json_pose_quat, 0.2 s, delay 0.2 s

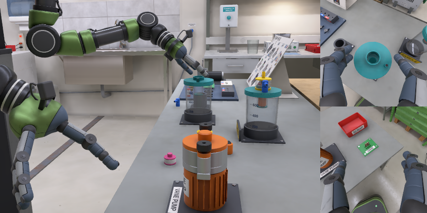R 495 -295 129, 69 -24 -68, -33 -94 0, 126, tips 0 -75 146, 12 74 147, -12 74 147. L 447 458 180, 52 49 -70, 67 -74 -2, 97, tips 0 57 146, 12 -56 147, -12 -57 147. Base. Camera 810 -653 351, -41 88 -25, 91 41 -2
{"right": {"position": [0.495, -0.295, 0.129], "rotation": [0.068, 0.904, -0.152, 0.394], "gripper": 0.126, "thumb": [0.000, -0.075, 0.146], "index": [0.012, 0.074, 0.147], "middle": [-0.012, 0.074, 0.147]}, "left": {"position": [0.447, 0.458, 0.180], "rotation": [0.149, -0.862, -0.327, -0.357], "gripper": 0.097, "thumb": [0.000, 0.057, 0.146], "index": [0.012, -0.056, 0.147], "middle": [-0.012, -0.057, 0.147]}, "base": [0.000, 0.000, 0.000]}

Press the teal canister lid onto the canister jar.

{"left": {"position": [0.448, 0.460, 0.178], "rotation": [0.186, -0.859, -0.383, -0.284], "gripper": 0.072, "thumb": [0.000, 0.046, 0.146], "index": [0.012, -0.048, 0.147], "middle": [-0.012, -0.048, 0.147]}}
